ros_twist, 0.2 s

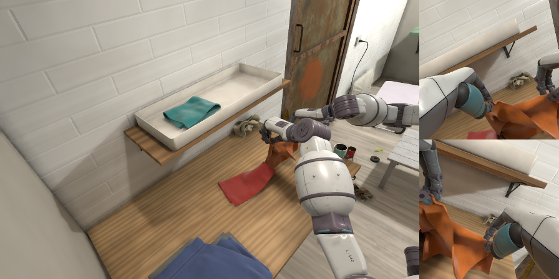R 718 -303 151, 33 10 -94, 84 -49 24, 0, tips 26 53 151, 33 73 155, 5 66 153. L 798 -145 222, 26 -30 -92, -82 44 -38, 0, tips 21 -52 152, 25 -72 155, 5 -63 152. Base. Camera 689 638 844, 36 -71 -61, -92 -37 -11

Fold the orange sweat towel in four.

right_twist: {linear: {x: 0.000, y: 0.000, z: 0.000}, angular: {x: 0.00, y: 0.00, z: 0.00}}
right_gripper: {position: 0.000}
right_thumb: {thumb_x: 0.000, thumb_y: 0.000, thumb_z: 0.000}
right_index: {index_x: 0.000, index_y: 0.000, index_z: 0.000}
right_middle: {middle_x: 0.000, middle_y: 0.000, middle_z: 0.000}
left_twist: {linear: {x: 0.000, y: 0.000, z: 0.000}, angular: {x: 0.00, y: 0.00, z: 0.00}}
left_gripper: {position: 0.000}
left_thumb: {thumb_x: 0.000, thumb_y: 0.000, thumb_z: 0.000}
left_index: {index_x: 0.000, index_y: 0.000, index_z: 0.000}
left_middle: {middle_x: 0.000, middle_y: 0.000, middle_z: 0.000}
cmd_vel: {linear: {x: 0.000, y: 0.000}, angular: {z: 0.00}}
